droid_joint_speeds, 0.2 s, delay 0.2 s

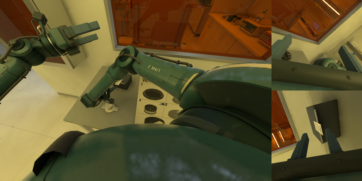R joints 83 -3 -132 71 -127 105 54, 536 -161 948, 46 -82 -34, -19 28 -94, 40. L joints 73 21 -65 87 -35 33 -33, 487 -128 1288, -3 -100 9, -84 8 54, 110. Torso joints 490. Base. Head -34 51. Camera 93 -43 1413, 53 -35 -77, -56 -83 0

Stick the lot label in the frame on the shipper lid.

[0.01, 0.06, -0.03, -0.03, -0.03, -0.08, -0.03, 0.76, 0.00, 0.00, 0.00, 0.00, 0.00, 0.00, 0.00, 0.00, 0.000, 0.000, 0.000, 0.00, 0.00, 0.00]
